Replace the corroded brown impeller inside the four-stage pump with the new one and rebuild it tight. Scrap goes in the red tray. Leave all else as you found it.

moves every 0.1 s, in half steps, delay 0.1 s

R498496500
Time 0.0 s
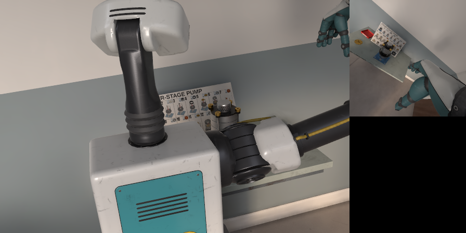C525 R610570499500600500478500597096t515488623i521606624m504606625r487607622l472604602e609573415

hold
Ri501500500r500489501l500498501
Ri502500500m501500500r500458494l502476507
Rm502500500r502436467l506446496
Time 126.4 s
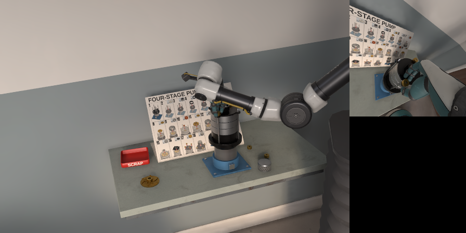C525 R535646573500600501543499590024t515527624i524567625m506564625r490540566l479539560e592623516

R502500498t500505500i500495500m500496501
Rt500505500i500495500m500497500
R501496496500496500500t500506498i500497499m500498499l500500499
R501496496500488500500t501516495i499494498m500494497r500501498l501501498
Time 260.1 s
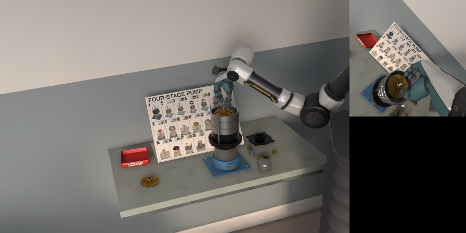C525 R543640586500600500455500589034t515522624i524571625m507572625r490540566l479539560e615633532

hold
hold
R500498498
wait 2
R501496496
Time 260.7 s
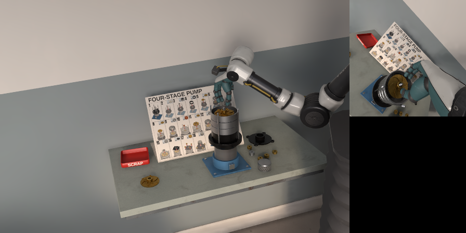C525 R542641586500600500455500589034t515522624i524571625m507572625r490540566l479539560e615633532

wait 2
R500514498500498500500t500502500i500499500m500499500
R500534498500496502500t501508499i500497500m500496499r500501498l500501499
R501544496t500504500i500499500m500498500r500501500l500501500
R501536496t500499500m500499500
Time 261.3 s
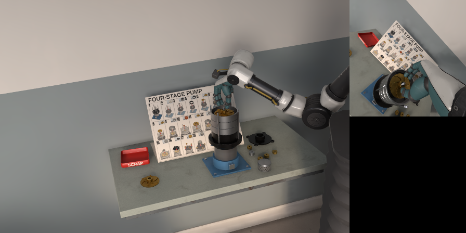C525 R542646586500600500453500589027t516527624i524569625m506569625r490540565l479539559e617635531

R501520496m500501500r500500501l500500501
Rm500501500
hold
hold
Rt500503500i500496500m500496500
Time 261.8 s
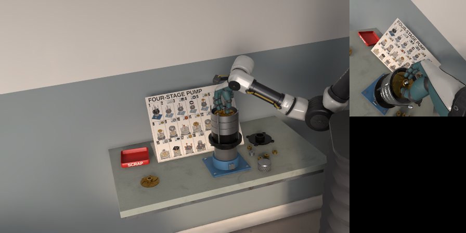C525 R542649586499600500453500589031t515524624i524570625m507570625r490540566l478539560e618636531

hold
Ri500496500m500496500
Rt500503500i500496500m500496500
Ri500496500m500496500
Rt500503500i500495500m500496500
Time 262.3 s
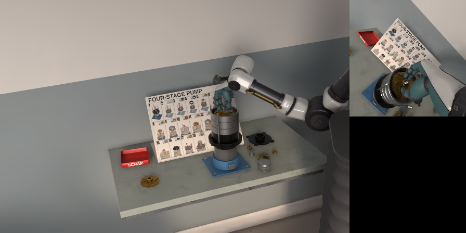C525 R542649586499600500453500589023t515527624i524565625m506565625r490540566l478539560e618636531

Rt500503500i500495500m500496500
Ri500495500m500501500
Rt500498500i500495500m500501500
Rt500506499i499497499m500496499r500500499l501500499
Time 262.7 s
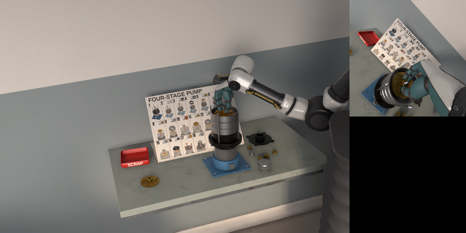C525 R542649586499600500454500589019t515528624i524561626m507563625r490540566l478539560e618636531

Rt501515496i499493497m499492497r500500497l501500497
Rt502522494i498490496m499489496
R501494496i498490496m499491496r500500497
R500486498i498488496m500491496r500500497l501500498
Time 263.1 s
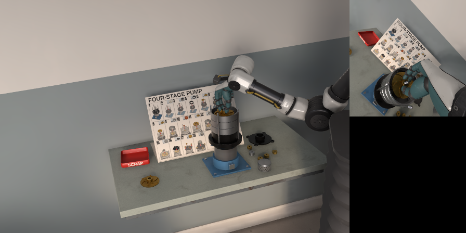C525 R542649586499600500454500589015t515530624i524560625m506560625r490540563l479539557e618636531

R500474498l501500498
R500458498r500500497l500500498
R501450496t502520493r500500497l500500498
R501452496
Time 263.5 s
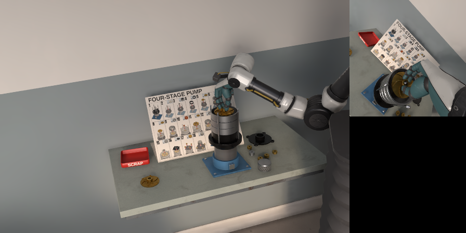C525 R542645586499600500453500588015t515530624i524560625m506560625r490540560l479539555e616634532

R502464498r500501497l500501498
hold
hold
R501496496r499501499l500501498
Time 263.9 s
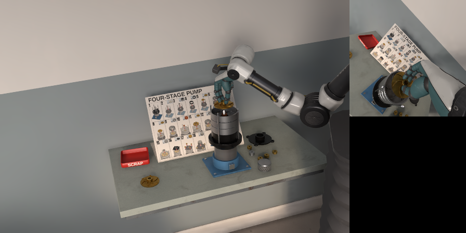C525 R542639586499600500453500589015t515531624i525560625m506561625r490541557l479540553e615633533

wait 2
Rr500502499
R503486496
R507468497500500498500
R530458494
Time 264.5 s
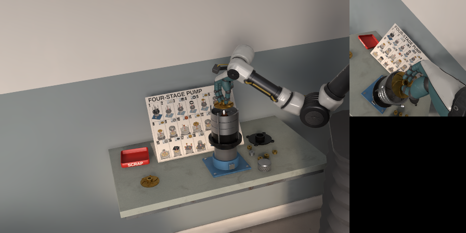C525 R542638586499600500453500589014t515531624i525560625m506560625r490543556l478541551e614632533

R567464491
R605488486
R625510484
R626538482500498500500
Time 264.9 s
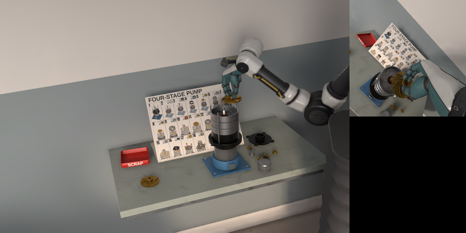C525 R556634584500600500454500589014t515531624i525560625m506560625r490543556l478541551e631635540

R615564484
R595588484
R574606486
R562618487
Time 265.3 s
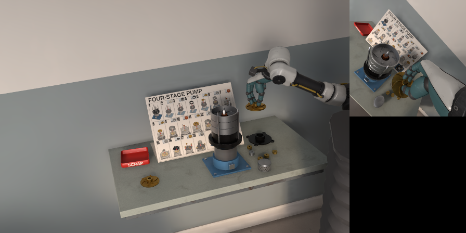C525 R578648582500600500453500588014t515531624i525560625m506560625r490543556l478541551e666630548

R555620490
R555620490
R555622490
R554622492
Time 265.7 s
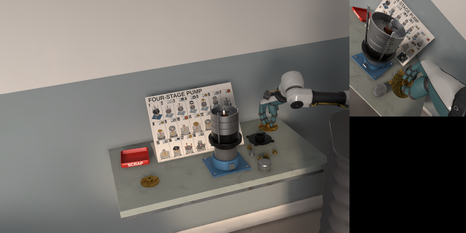C525 R589672580500600500453500588014t515531624i525560625m506560625r490543556l478541551e681631538

R553622492500498500500
R548616493
R540608493
R525586495
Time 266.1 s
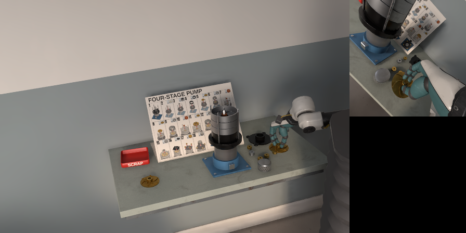C525 R599696579500600500452500588014t515531624i525560625m506561625r490543556l478541551e685633528

R509564496
R500542498
R496526499t503520493
R498514500
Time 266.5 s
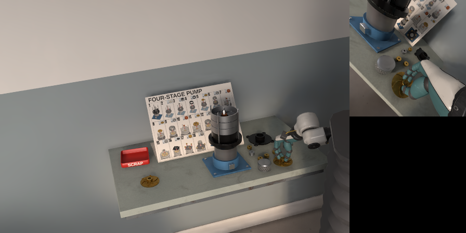C525 R602709578500600500452500588014t515531624i525560625m506560625r490543556l478541551e683636523

hold
hold
hold
hold
hold
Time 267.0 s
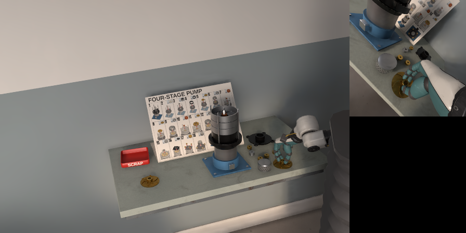C525 R602710578500600500452500588014t515531624i525560625m506560625r490543556l478541551e682636523

R496498499
hold
hold
R498496500
hold
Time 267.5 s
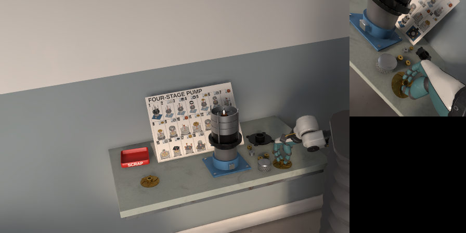C525 R601710578500600500452500588014t515531624i525560625m506560625r490543556l478541551e682636523

hold
R498498500t502510497i498494498m500495498
Rt500499500i500499500m500499500
Rt500498500i500502500m500502500
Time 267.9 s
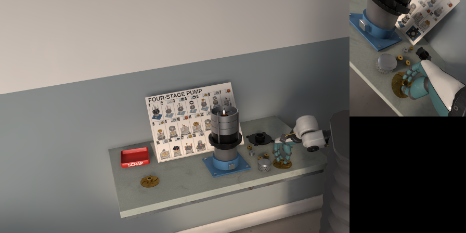C525 R601710579500600500452500588016t515530624i524561626m506561625r490543556l478541551e682637523

Rt500497500i500504500m500505500
Rt500493500i500510500m500509500r500499502l500499501
Rt500493500m500509500r500500504l501498505
Rt500496500i500506500m500505500r500499505l500499504
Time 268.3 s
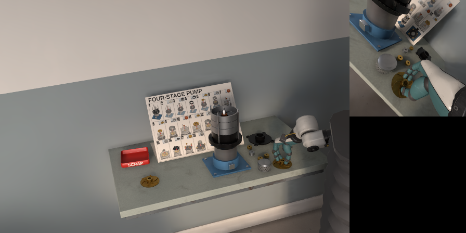C525 R601710579500600500452500588030t515523624i525569626m506569625r490542558l478540552e682636523

Rr500497505l500499503
Rt500501500r500497504l500500502
Rr500498503
R498486498r500500502l501500502
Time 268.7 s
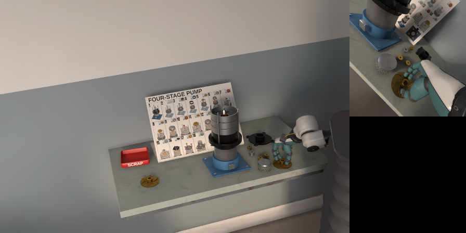C525 R601710579500600500452500588033t515523624i524571626m506570625r490540563l478539556e682636523

R498470498r500500502
R492440498l500500502
R484412501r500500502l500500502
R473388503500502500500
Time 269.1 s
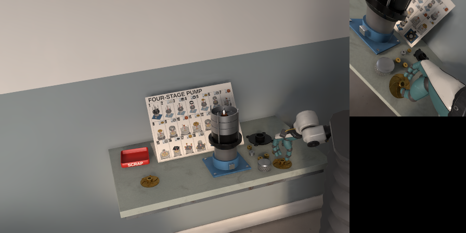C525 R600701579500600500452500588033t515523624i524571626m506570625r490540565l478539558e685634527

R467374504
R463368503l500500501
R461364503
R463368503
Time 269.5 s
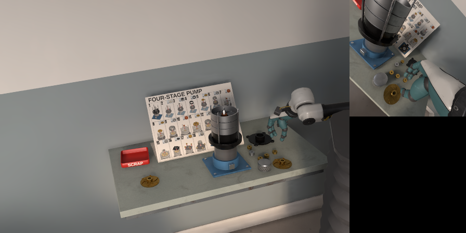C525 R594676580499600500453500588033t515523624i524571626m506570625r490540566l478539559e685627541

R463366503500502500500i499500500
R456368504
R446372504
R438398506500502498500
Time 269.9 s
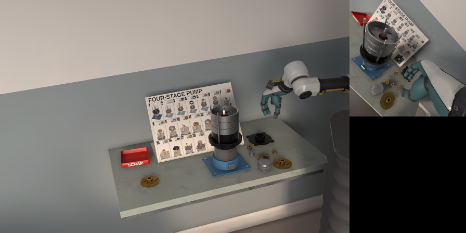C525 R586650581499600500454500589033t515523624i523571626m506570625r490540566l478539560e678615559

R432430505
R428458502
R426468504
R407478508
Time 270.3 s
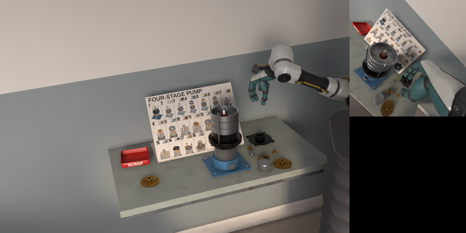C525 R573640582500600500454500589033t515523624i523571626m506570625r490540566l478539560e653632548

R386488512500502500500
R371496512
R378498511
R409506509
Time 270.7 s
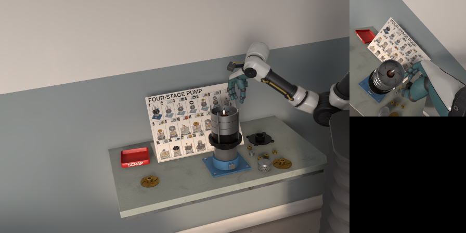C525 R550638585500600499455501589033t515523624i523571626m506570625r490540566l478539560e621635535

R442512507
R475512503
hold
hold
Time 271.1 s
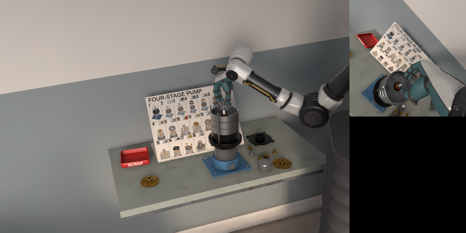C525 R542640586500600499455501589033t515523624i523571626m506570625r490540566l478539560e614633532

hold
hold
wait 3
R505496497
hold
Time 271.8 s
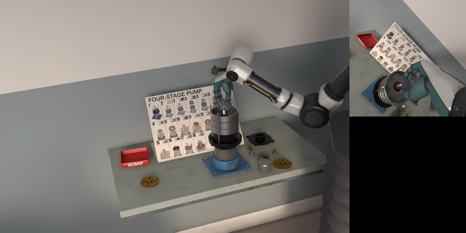C525 R542641586500600500455500589033t515523624i523571626m506570625r490540566l478539560e614633532

hold
R500496498
hold
R500502498t500502500i500498500
R501518496t501509499i500495499m500497500r500501498l501500499
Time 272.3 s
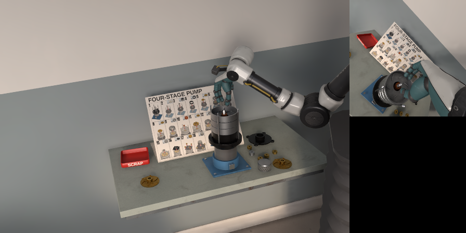C525 R542641586500600500455500589032t515523624i523571626m506570625r490540566l478539560e614633532

R501536496t500503499i500497499m500499500r500501500l501500500
R501548496t500499500i500501500
R500548498i500502501r500500501
R500542498
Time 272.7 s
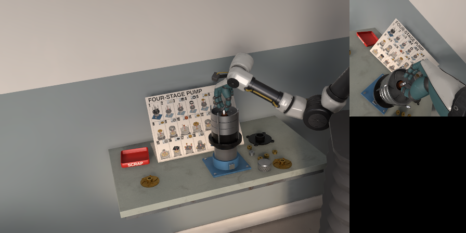C525 R542649586500600500455500589029t515525624i523569625m506569625r490541566l479539559e618635530

R500528498
R501512496
hold
hold
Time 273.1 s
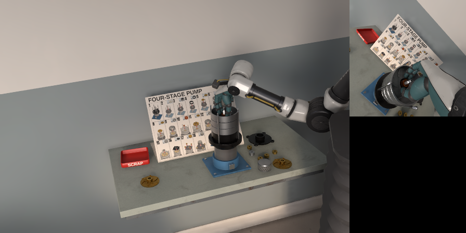C525 R542654586500600500455500589029t515524624i523569626m506569625r490540566l479539560e619636529

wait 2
Rt500504500i500494499m500496500
hold
Ri500494500
Rt500503500i500496500m500496500
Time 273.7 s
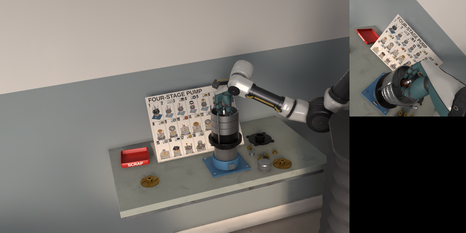C525 R542654586500600500455500589021t515528624i523563625m506566625r490540566l479539560e619636529

Rt500503500i500496500m500496500
Ri500495500m500496501
Rt500499500i500499500m500496500
Rm500495500
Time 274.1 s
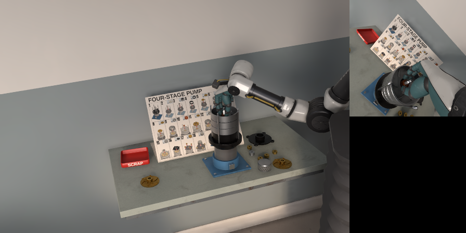C525 R542653586500600500455500589017t515529624i524560626m506561626r490540566l479539560e619636529

Ri500501500m500497500
Rt500505499i500496499m500498499r500500499
Rt500510498i499494499m500497498r500500497l500500498
Rt500506499i499496499m500498499
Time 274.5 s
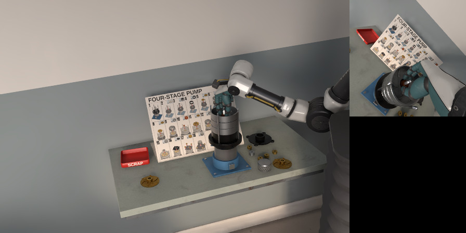C525 R542653586500600500455500589015t515529624i524559625m506560625r490540565l479539559e619636529

Rt500506499m500497499r500500497l500500497
R502488498t501507499i499496499r500500497
R502478498t501508498m500496498r500500497l501500498
R500460498r500500497l501501498
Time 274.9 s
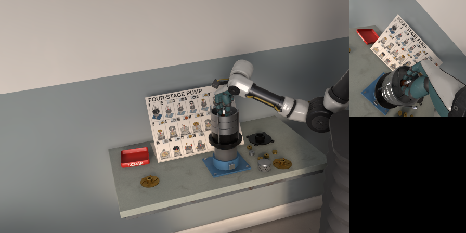C525 R542652586500600500455500589015t515530624i523560626m507560625r490540562l479539556e618636530

R501448496i500495498r500500497l500501498
R501444496
R503450496r500501497l500500498
R502468498
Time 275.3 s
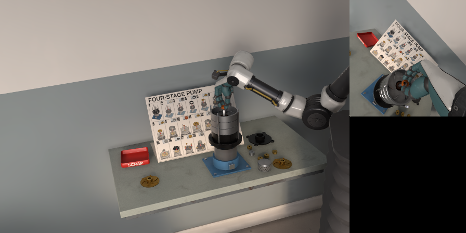C525 R542643586500600500455500589014t515530624i524559625m507560625r490540559l479540554e615634531

Rm499497499l500501498
hold
Rr499501499
hold
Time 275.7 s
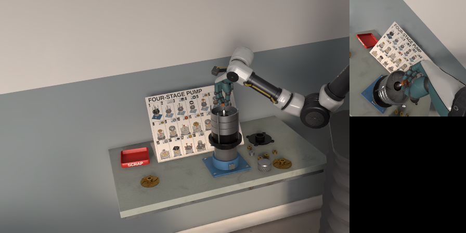C525 R542641586500600500455500589014t516530624i524558625m506560625r490541557l478541552e615633532

R508496500500504500500
R521492506502508500500
R544490517502516500500
R572490528500524500500
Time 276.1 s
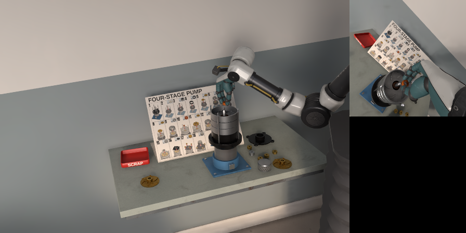C525 R546641587500600500460500592014t516530624i524558625m506560625r490542557l478541552e617634534

R596494541500530500500
R613496548500534500500
R617508549500534498500
R613526546500526498500
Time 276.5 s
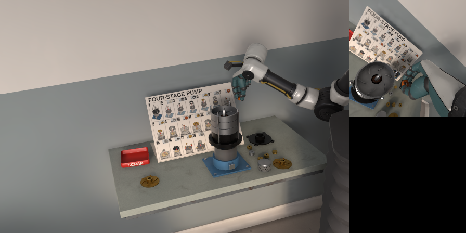C525 R566641597500600500481500598014t516530624i524558625m506560625r490542557l478541552e637632547

R596556541500510500500t500507498r500501500l500500499
R570586528500490500500
R544612517500474500500
R523624507500462500500
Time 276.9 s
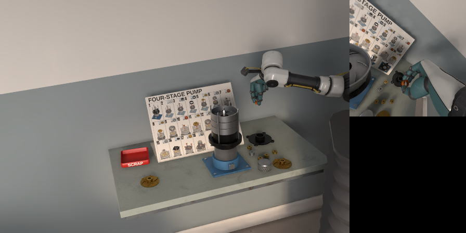C525 R581657603500600500478500598014t516530624i524558625m506560625r490543556l478541551e663624556

R511628504500456500500
R506628501500456500500t500509498i498495499m500496498r500500499
R506630501500456500500t500510497m500495498
R507630503500456500500
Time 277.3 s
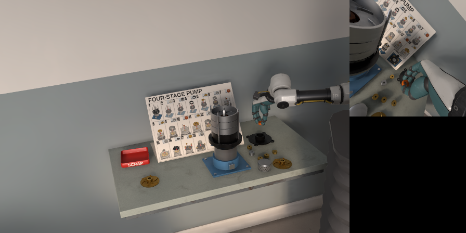C525 R584682604501600500451501587013t515531624i524558625m506560625r490543556l478541551e670628550

R507626503502458500500i499494498
R504610501502468502500r500501500
R500590498502478502500
R498566498
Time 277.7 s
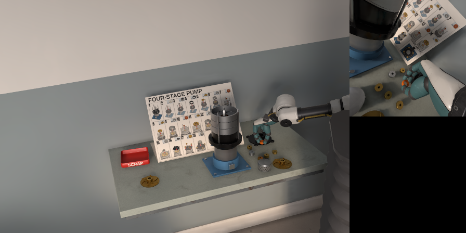C525 R585705605500600500433500574013t515531624i524558625m506560625r490543556l478541551e666633543

R496544497
R496528497t499508498i499495498m501496498
R498516500t499506499i499496499m501497499
hold
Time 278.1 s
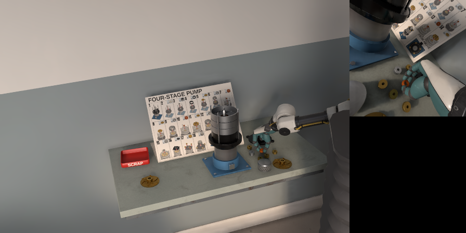C525 R585712605500600500432500573014t514530624i524558625m506560625r490543556l478541551e661636540

Ri499497499
Rt501508498
hold
hold
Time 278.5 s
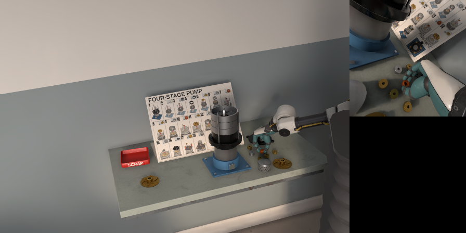C525 R585712605500600500432500573014t514530624i524558625m507560625r490543556l478541551e661636540

hold
hold
R496496499
hold
hold
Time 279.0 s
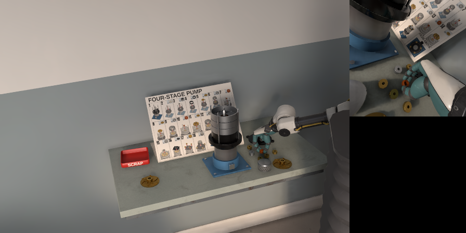C525 R585712605500600500432500573014t515530624i524558625m507560625r490543556l478541551e661636540

R500498498
hold
Rt501506499m500497499
Rt500502500i500499500m500499500
Rt500499500i500501500m500501500
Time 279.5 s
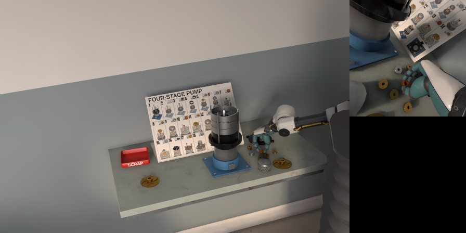C525 R585712605500600500432500573015t515530624i524558625m507560626r490543556l478541551e661636540

R498496498498500498500t500497500i500503500m500503500
R498494498t500495500i500505500m500505500
R498478500496500497500t500492500i500511500m500509500r500500503l501498502
R498460500496500497500t500496500i500509500m500507500r500498506l501498505
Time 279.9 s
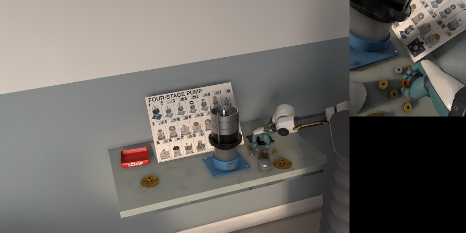C525 R585711605501600499432502573025t515525624i524564626m507566626r490543557l478541551e661636541

R494428499497502495500t500499500r500499504l500499504
R493402497497506495500i500501500m500501500r500498505l500499503
R488378498495508495500r500498503l500500502
R486366497495510495500r500498503
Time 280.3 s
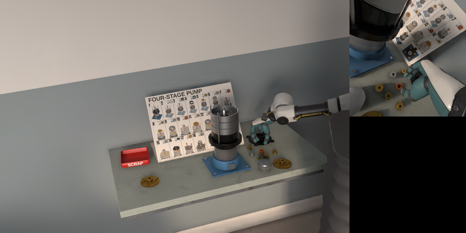C525 R584694605504600496434505575031t515524624i524570626m507570626r490541563l478539556e667630548

R484362497493510495500r500499503l501500502
R484364497493512495500
R484362497493512495500l500500502
R484362497495512495500l500500502
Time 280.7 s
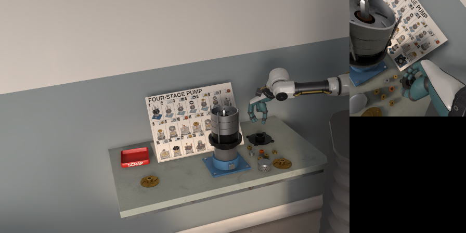C525 R581668604506599492440510580031t515524624i524569626m507570626r490540566l479539558e670617562

R476364495495510495500
R464370495493512497500
R448400494494512497500
R436436492496510497500
